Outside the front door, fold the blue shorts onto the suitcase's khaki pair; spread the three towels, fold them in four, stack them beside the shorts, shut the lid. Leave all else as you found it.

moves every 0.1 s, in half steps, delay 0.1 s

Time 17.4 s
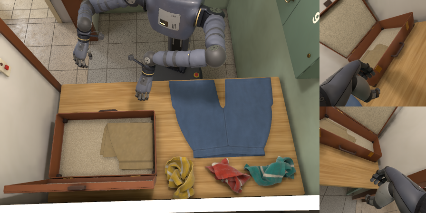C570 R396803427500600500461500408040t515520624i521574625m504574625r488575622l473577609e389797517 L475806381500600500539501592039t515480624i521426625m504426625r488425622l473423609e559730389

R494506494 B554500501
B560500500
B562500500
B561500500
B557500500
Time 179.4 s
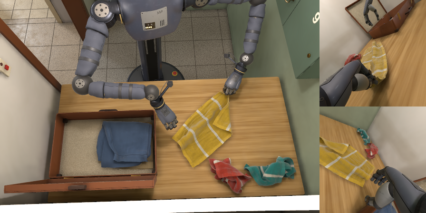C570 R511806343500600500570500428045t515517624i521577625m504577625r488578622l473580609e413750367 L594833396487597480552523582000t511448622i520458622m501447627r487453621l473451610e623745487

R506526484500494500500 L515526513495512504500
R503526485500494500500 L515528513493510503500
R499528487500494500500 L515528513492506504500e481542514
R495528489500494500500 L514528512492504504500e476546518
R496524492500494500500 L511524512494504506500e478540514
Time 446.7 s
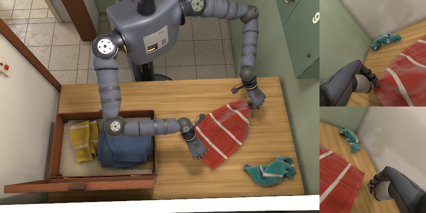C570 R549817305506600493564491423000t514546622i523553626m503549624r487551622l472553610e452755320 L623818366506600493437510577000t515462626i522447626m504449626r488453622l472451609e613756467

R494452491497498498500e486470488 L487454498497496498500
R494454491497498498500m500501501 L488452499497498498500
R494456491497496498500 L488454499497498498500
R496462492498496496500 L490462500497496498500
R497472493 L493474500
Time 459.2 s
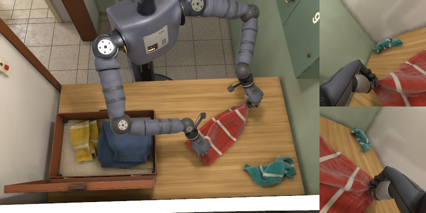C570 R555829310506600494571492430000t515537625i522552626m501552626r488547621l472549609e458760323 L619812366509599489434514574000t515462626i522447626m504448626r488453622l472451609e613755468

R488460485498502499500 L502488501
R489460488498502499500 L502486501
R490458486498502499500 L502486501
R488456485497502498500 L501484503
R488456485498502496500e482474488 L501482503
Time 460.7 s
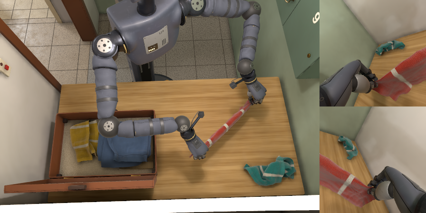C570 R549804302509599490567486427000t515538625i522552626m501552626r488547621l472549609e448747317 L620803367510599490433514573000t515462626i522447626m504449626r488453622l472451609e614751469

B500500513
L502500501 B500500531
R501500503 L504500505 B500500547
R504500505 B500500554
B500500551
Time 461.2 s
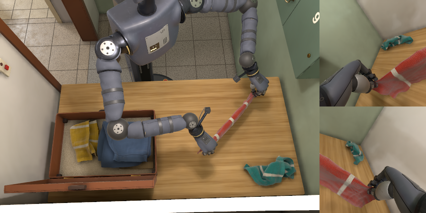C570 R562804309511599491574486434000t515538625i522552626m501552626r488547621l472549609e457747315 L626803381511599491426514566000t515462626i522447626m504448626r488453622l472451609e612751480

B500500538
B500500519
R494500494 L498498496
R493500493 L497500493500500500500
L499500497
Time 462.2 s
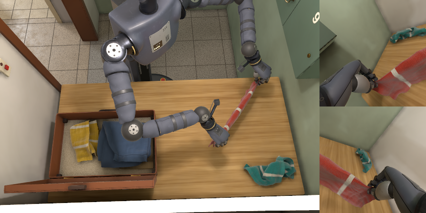C570 R574804318511599492579486441000t515538625i522553626m501552626r488547621l472549609e472747313 L632803395511599491421514559000t515462626i522447626m504448626r488453622l472451609e606751495

hold
hold
hold
hold
hold
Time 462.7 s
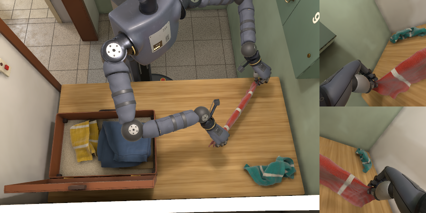C570 R574804318511599492579486441000t515538625i522553626m501552626r488547621l472549609e472747313 L631803395511599492421514559000t515462626i522447626m504448626r488453622l472451609e606751495

hold
hold
hold
hold
hold
hold
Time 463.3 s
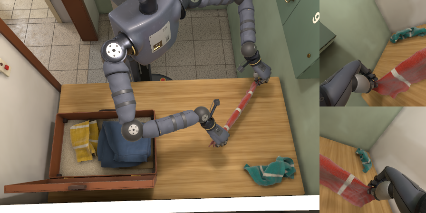C570 R574804318511599492579486441000t515538625i522553626m501552626r488547621l472549609e472747313 L631803395511599492421514559000t515462626i522447626m504448626r488453622l472451609e606752495

hold
hold
hold
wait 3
R506500494500496500500 L496500502500496500500
R513502487498492499500 L491500503498492499500
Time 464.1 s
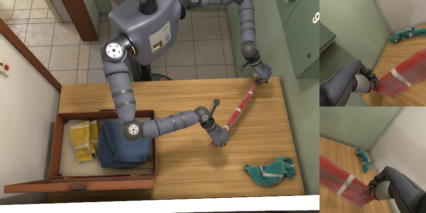C570 R574804318511599492579486441000t515538625i522553626m501552626r488547621l472549609e472747313 L631803395511599492421514559000t515462626i522447626m504448626r488453622l472451609e606751495

R520502477499490497500 L485502504499490497500
R526504472499486497500 L481504507499486497500
R530502470499484497500 L477504506499484497500
R532504471498484496500 L477504506499484497500
R533502472498484496500 L475504505499484497500
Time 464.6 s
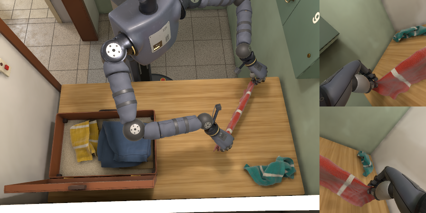C570 R580805312514599493585485450000t516538625i522553626m501551626r488547621l472549609e474747314 L627804396514599492415516550000t515462626i522447626m504448626r488453622l472451609e606754493

R533504472498484496500 L475504505499484497500
R533504472498484496500 L474504502499484497500
R534504475499484497500e529486507 L476504500499484497500
R535502473499482497500 L474504499499484497500
R536502476498484496500 L474504499499484497500
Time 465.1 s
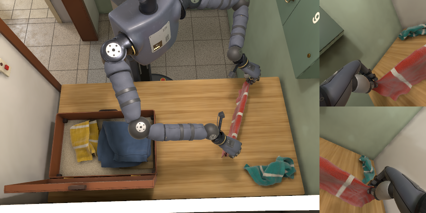C570 R590806306517598494591482463000t516538625i522553626m501551626r488547621l472549609e480745315 L621805397518598493409519536000t515461625i522447626m504448626r488453622l472451609e605759489

R528502480498488496500 L478504500499486497500
R520500485497490498500 L484502502499490497500
R509498490
R503498495 L497500501
L499500502
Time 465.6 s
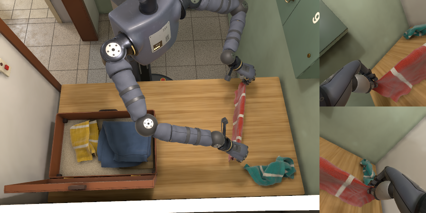C570 R596807302520598494594480474000t516538625i522553626m501551626r488547621l472549609e487744318 L616805396521598494406521526000t514461625i522447626m504448626r488453622l472451609e604764484

hold
hold
hold
hold
hold
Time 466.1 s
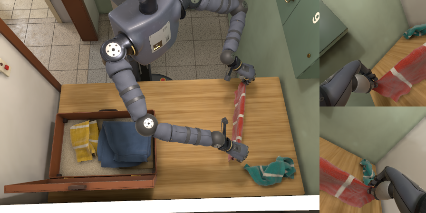C570 R596807302520598494594479474000t516538625i522553626m501551626r488547621l472549609e487744318 L616805396521598494406521526000t514461625i522447626m504448626r488453622l472451609e604764484

hold
hold
hold
hold
hold
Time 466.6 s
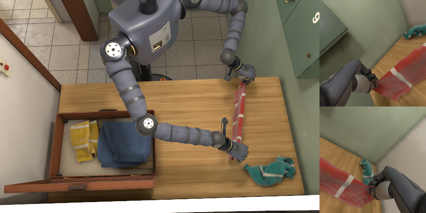C570 R596807302520598494594479474000t516538625i522553626m501551626r488547621l472549609e487744318 L616805396521598494406521526000t514461625i522447626m504448626r488453622l472451609e604764484

hold
hold
hold
R498506496 L501506503
R495514497499500497500 L499516502
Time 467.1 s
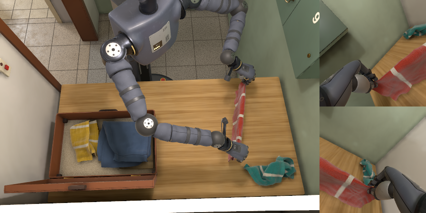C570 R596807302520598494594479474000t516538625i522553627m501551626r488547621l472549609e487744318 L616805396521598494406521526000t514461625i522447626m504448626r488453622l472451609e604764484

R494524498 L496526502499500497500
R492530497499500494500 L493530503499500494500
R488532499499500494500 L489532505
R481530499498500496500 L485530504499500497500
R478526500498500496500 L479528505499500494500e494512498
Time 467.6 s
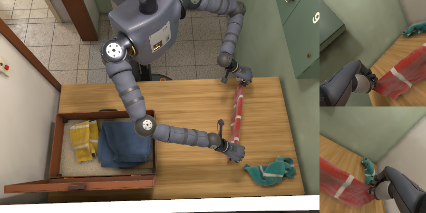C570 R595814302523597494594476474000t516538625i522553627m501551626r488547621l472549609e485749318 L614813397523597494406524526000t514461625i522447626m504448626r488453622l472451609e602767485

R474524502499500494500 L476524508
R470522501 L474522507499500497500
R470522501498502496500i495470484 L471522507499500497500
R469520503t506548471 L470522509499500497500
R469520503 L472522510
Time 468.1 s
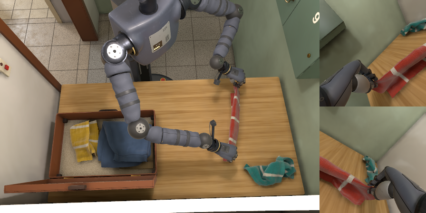C570 R588820303527596493593472474000t516539625i522553627m501551626r488547621l472549609e477755318 L607819398527596492407528525000t514461625i522447626m504448626r488453622l472451609e600771484

R469520503499500497500 L471522507499500497500
R469520503 L471520507
R467518502 L470520509501502498500
R469518503498500499500 L471520507
R469520503e468514500 L470520509501500498500
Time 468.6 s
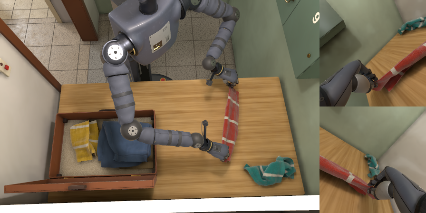C570 R580825305528596492592471475000t516539625i523554627m501551626r488547621l472549609e469761317 L599824400528596492408530526000t514461625i522447626m504448626r488453622l472451609e596776484

R469518503499500497500e470514501 L470520509
R470518501e469516503 L471520507499500497500
R469518503e471516504 L471522507
R469520503499502497500e469518506 L470522509
R471518504 L473522508501500498500
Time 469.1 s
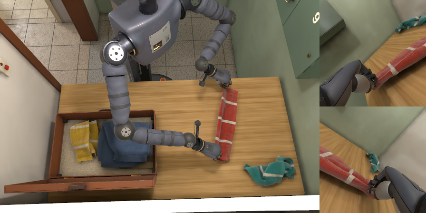C570 R572831306530595492592469475000t516539625i523554627m501551626r488547621l472549609e461765318 L592829401530595491408531525000t514461625i522447626m504448626r488453622l472451609e593780482

R469520503 L471524507
R472520503498500499500 L471524507
R472520503 L471524507501500498500e489514495
R470520501499500497500 L473524508499500497500e490512493
R472518503 L474522507
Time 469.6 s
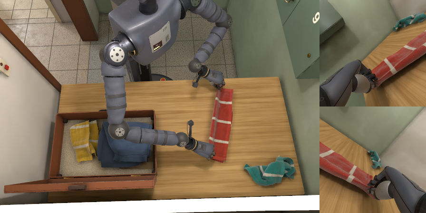C570 R565836308531595491591468475000t516539625i523554627m501551626r488547621l472549609e453769320 L584835403531595491409533525000t514461625i522447626m504448626r488453622l472451609e589785481

R471520504 L471522507
R471518504498500499500 L471522507501502498500
R471520504 L473524508
R477514502499500497500 L477520506
R483510500 L485514504500500500500
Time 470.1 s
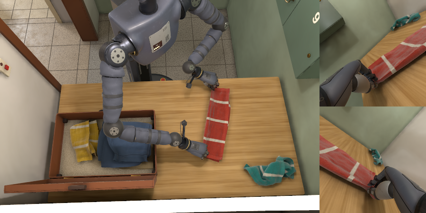C570 R557842310532594491591467475000t516539625i523554627m501551626r488547621l472549609e446773323 L577841404533594491409534525000t514461625i522447626m504448626r488453622l472451609e584789480

R491506499 L493508503
R497502498
hold
hold
R494500498 L496500502
R491500499498502499500 L491500503501500498500
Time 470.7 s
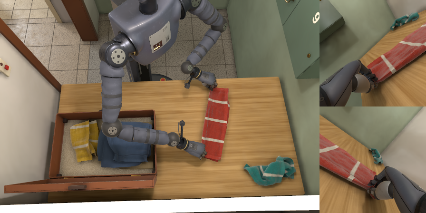C570 R556843310533594491591466475000t516539625i523554627m501551626r488547621l472549609e444775324 L575842405533594491409534525000t514461625i522447626m504448626r488453622l472451609e583790480

R486500500 L486502503499500497500
R483498500499500497500 L485502504499500497500
R482500502499500497500 L482502505
R483500500498500496500 L481502507499502497500e482510505
R486500500 L485502504e480512508
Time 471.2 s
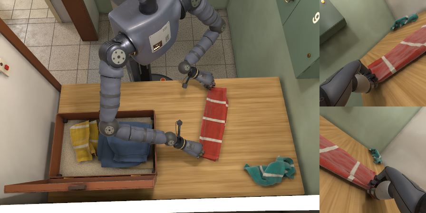C570 R552843311534593491590464475000t516539625i523554627m501551626r488547621l472549609e440776326 L572842405535593490410536524000t514461625i522447626m504448626r488453622l472451609e581792479

R488498499499500497500 L491502503501500498500e483510508
Le489506505
L499502502
R499500497
R499500497500502500500 L501502503
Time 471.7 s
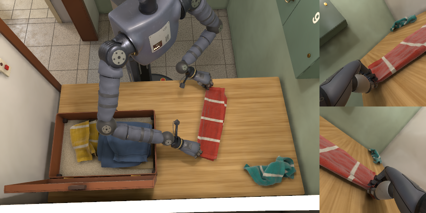C570 R550843311536593490589463476000t516539625i523554627m501551626r488547621l472549609e437777327 L569842406536593490411537524000t514461625i522447626m504448626r488453622l472451609e577794481

hold
hold
R502496497 L504494501
R504494498 L511484498501502498500e500498510
R507490497 L518474498e496500517
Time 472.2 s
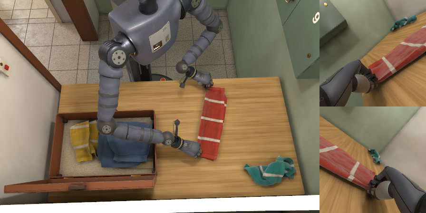C570 R550842311536593490589463475000t516539625i523554627m501551626r488547621l472549609e437777327 L570841405536593490411538525000t514461625i522447626m504448626r488453622l472451609e577794481

R509486497 L521466497499500497500e494500520
R511484495501500503500 L523462494e493500517
R511486495 L526462493499500497500e492500516
R511486495 L526462493e492500516
R509486497 L526462493501500496500e490502515
